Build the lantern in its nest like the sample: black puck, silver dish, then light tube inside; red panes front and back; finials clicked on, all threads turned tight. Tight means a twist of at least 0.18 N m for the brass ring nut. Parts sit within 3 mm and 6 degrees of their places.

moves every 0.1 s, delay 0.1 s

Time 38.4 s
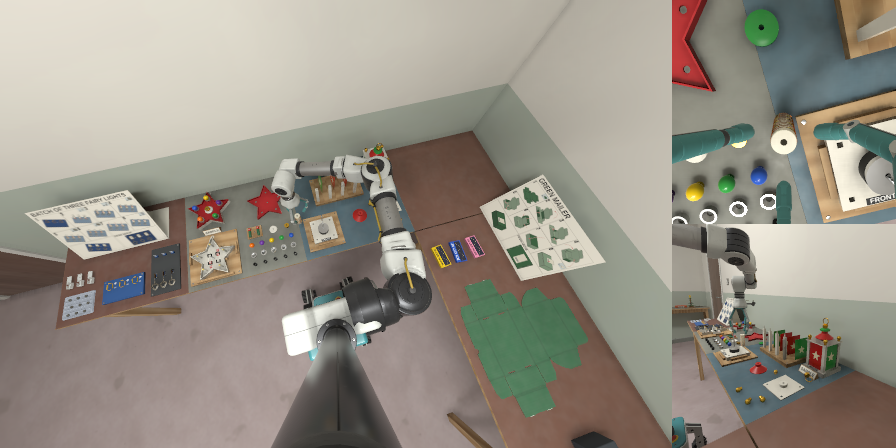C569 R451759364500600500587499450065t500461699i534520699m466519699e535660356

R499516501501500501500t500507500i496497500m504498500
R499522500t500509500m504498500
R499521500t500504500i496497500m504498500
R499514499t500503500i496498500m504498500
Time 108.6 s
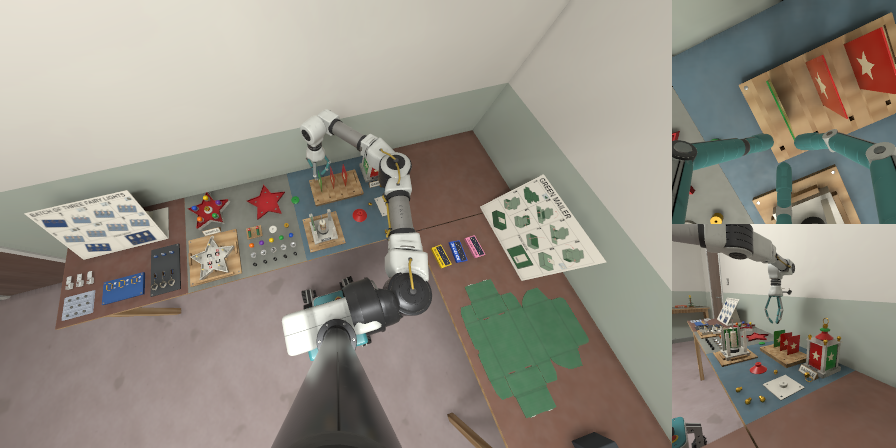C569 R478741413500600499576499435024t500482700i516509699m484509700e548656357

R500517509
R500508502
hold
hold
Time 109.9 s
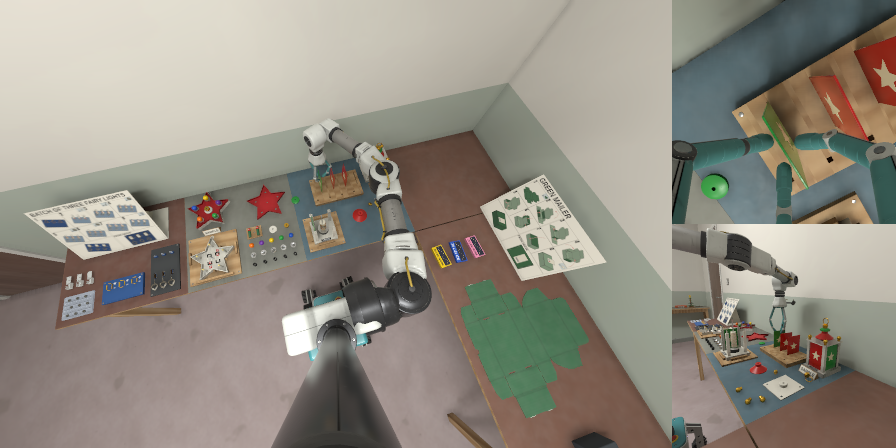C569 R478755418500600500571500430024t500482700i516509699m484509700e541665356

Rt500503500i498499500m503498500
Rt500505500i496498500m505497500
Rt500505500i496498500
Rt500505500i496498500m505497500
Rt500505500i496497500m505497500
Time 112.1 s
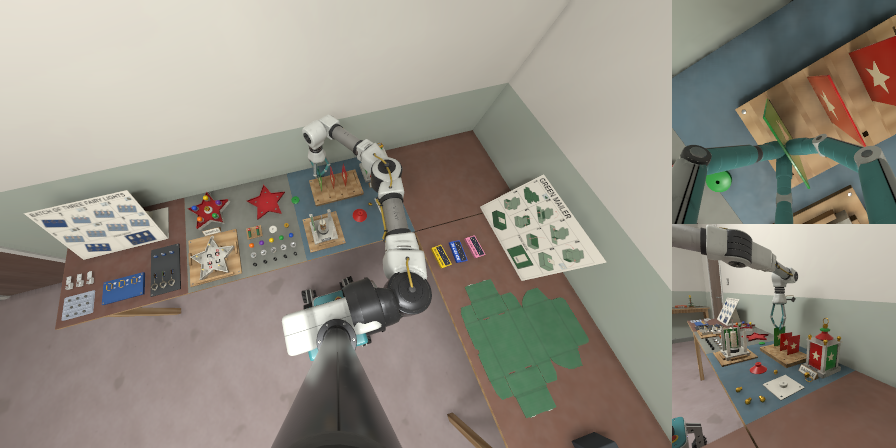C569 R478748417500600500571500430000t500496698i507504699m496502699e543661356

R508438464
R511446451500500499500e540468497
R514454441
R515462434
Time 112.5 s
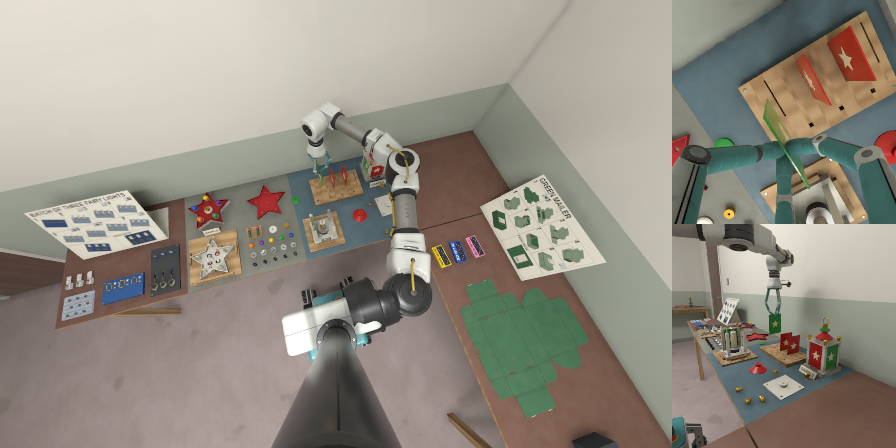C569 R481728407500600501571501430000t500496698i507504699m496502699e555649356

R515466432499500499500
R515468431499500498500
R516469431
R516469430
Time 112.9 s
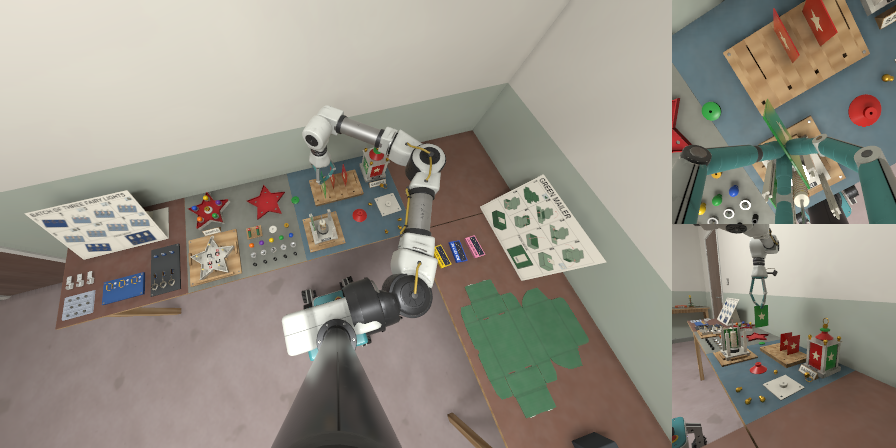C569 R486716386501600502571501430000t500496698i507504699m496502699e568642353

R515472431e526485489
R514485435499500498500
R512501442
R508516460
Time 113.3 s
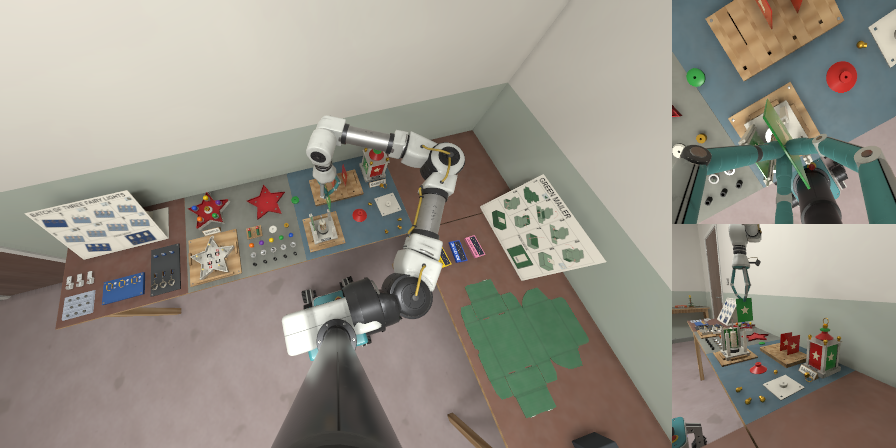C569 R491707363502600502571500430000t500496698i507504699m496502699e577637350

R504523478
R501519491
hold
hold
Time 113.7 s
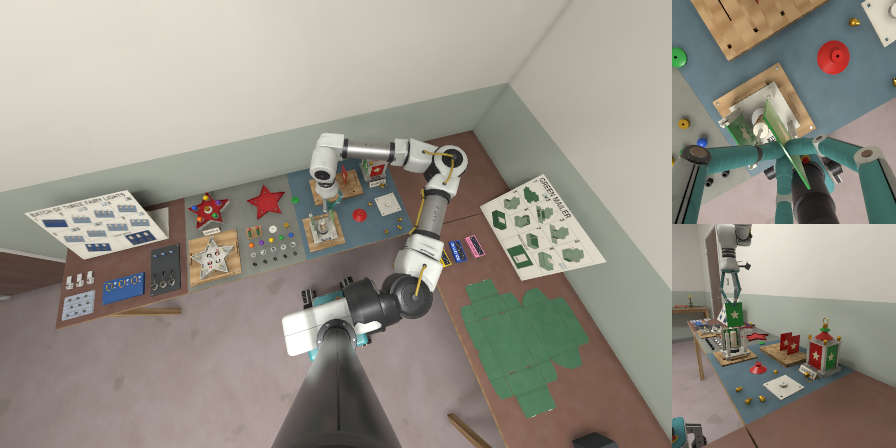C569 R494713353503600501571498430000t500496698i507504699m496502699e580639350

hold
hold
hold
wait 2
R498500499499500499500
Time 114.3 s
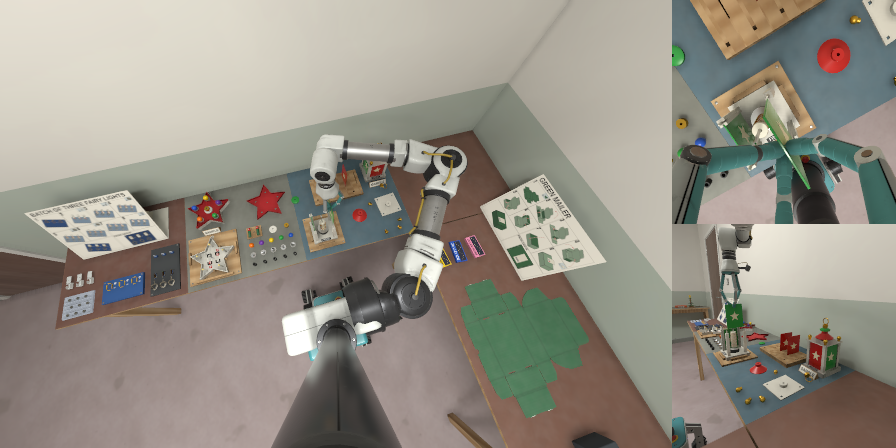C569 R494714353503600501571498430000t500496698i507504699m496502699e580640350

R497502499499500498500
R497504500499500497500
R497504500499500497500
R498505499
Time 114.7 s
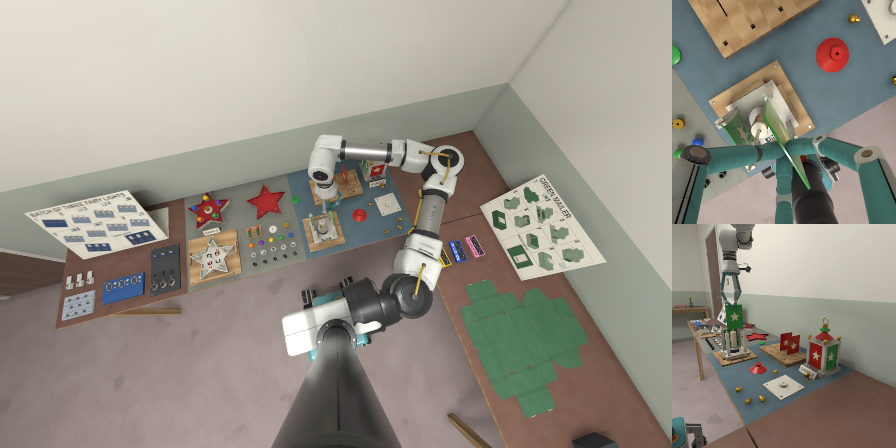C569 R493715353506600500571496430000t500496698i507504699m496502699e578640350

R499505498
R499506498500500500500
R499506499
R499506499
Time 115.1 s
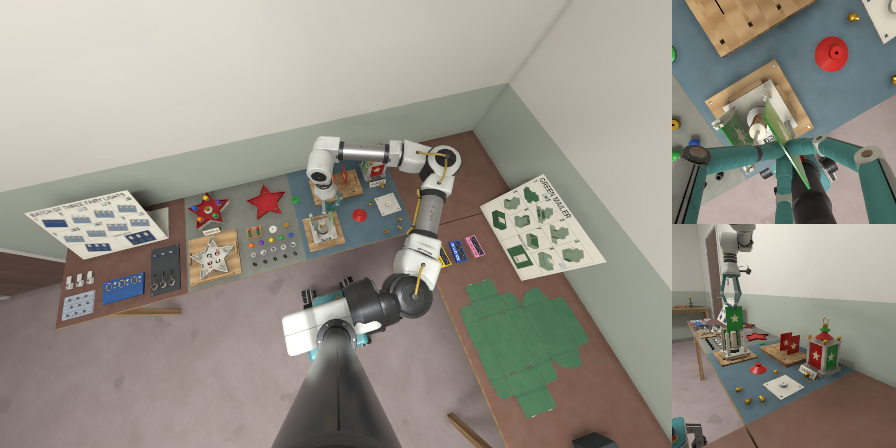C569 R493717353507600499571494430000t500496698i507504699m496502699e577641351

R499505499
hold
R499501498
hold
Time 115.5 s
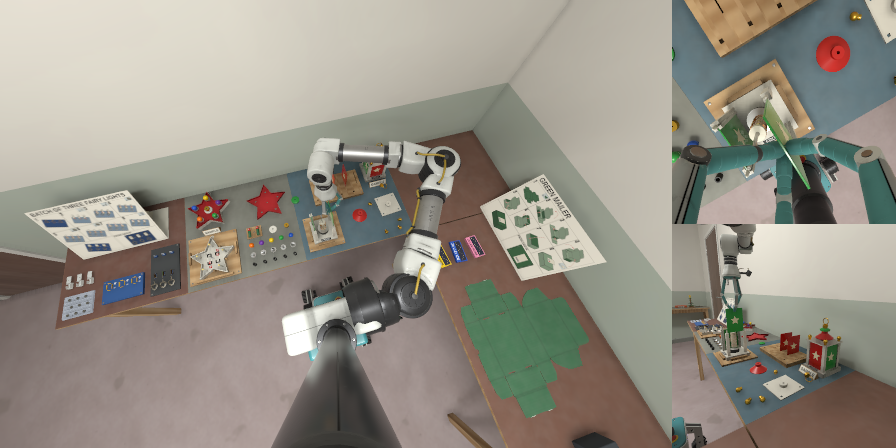C569 R493719353507600499571494430000t500496698i507504699m496502699e577642351

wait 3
R500499498
R500500498
hold
R500501498
R499502499
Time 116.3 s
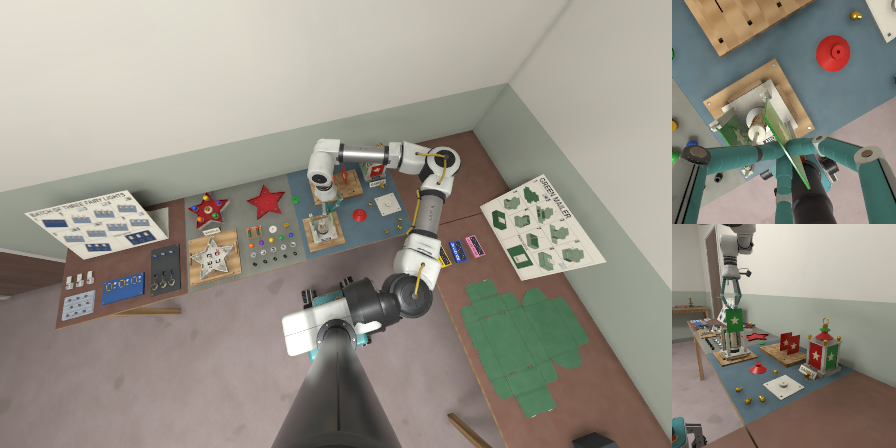C569 R493720353507600499571495430000t500496698i507504699m496502699e577642351

R499502499
R499501499
hold
hold
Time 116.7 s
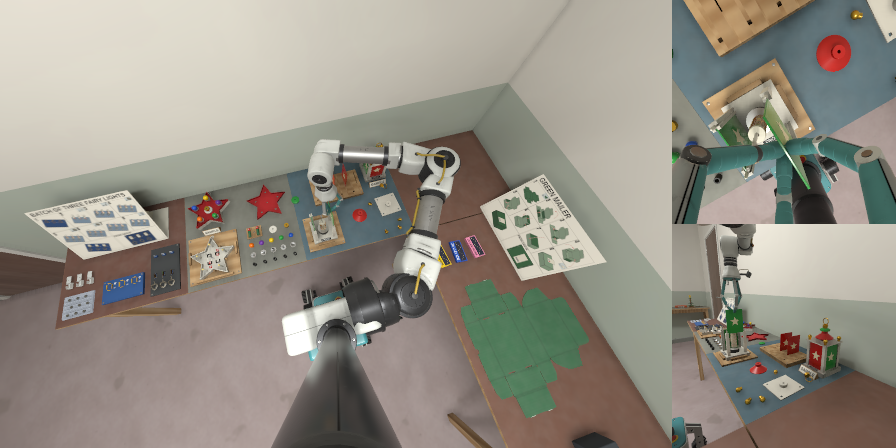C569 R493720353507600499571494430000t500496698i507504699m496502699e577643351

R499506498
R499512499
R499519499
R499523499
R499528498
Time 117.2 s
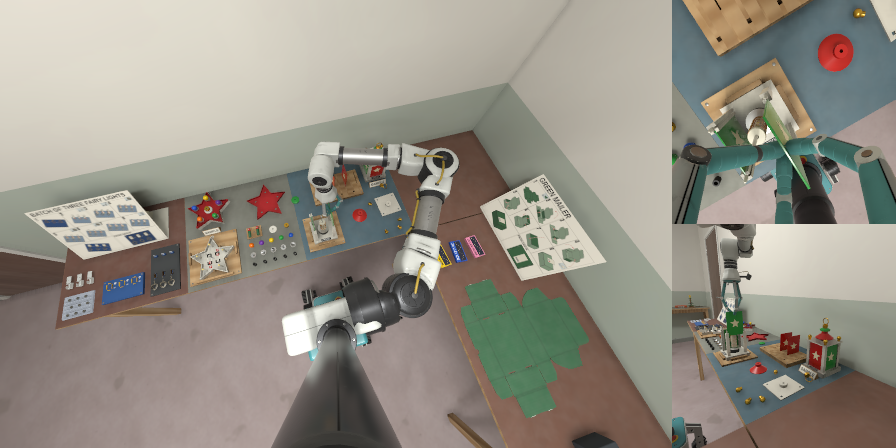C569 R493724353507600499571495430000t500496698i507504699m496502699e577644351

R499530499e500511501
R500532499e500513500
R500532499
R499532499
